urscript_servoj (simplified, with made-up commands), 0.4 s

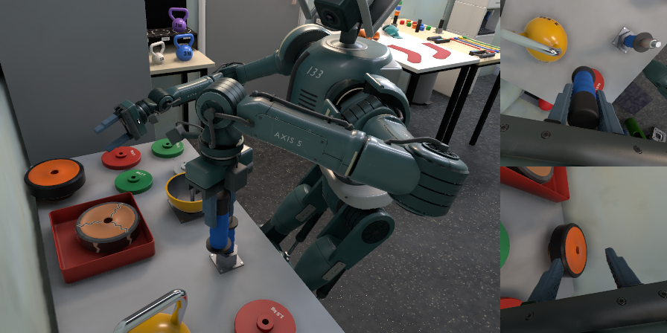R joints 51 40 -60 87 -127 20 -82, 655 -127 927, 77 55 -33, 26 20 95, 62. L joints 144 75 -128 109 106 -100 160, 379 393 1063, 0 0 -100, -76 -64 0, 32. Torso joints 372. Base. Camera 441 909 1507, -17 -82 -55, -98 17 6
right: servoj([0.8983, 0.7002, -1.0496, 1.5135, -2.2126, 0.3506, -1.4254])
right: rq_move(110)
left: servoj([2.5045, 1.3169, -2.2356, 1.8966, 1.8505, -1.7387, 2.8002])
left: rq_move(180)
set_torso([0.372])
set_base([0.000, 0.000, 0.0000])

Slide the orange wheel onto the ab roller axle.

right: servoj([0.8532, 0.6826, -1.1046, 1.3385, -2.1634, 0.1303, -1.4932])
left: servoj([2.5054, 1.3169, -2.2353, 1.8972, 1.8504, -1.7398, 2.8007])
left: rq_move(255)
set_base([0.000, 0.000, -0.0002])
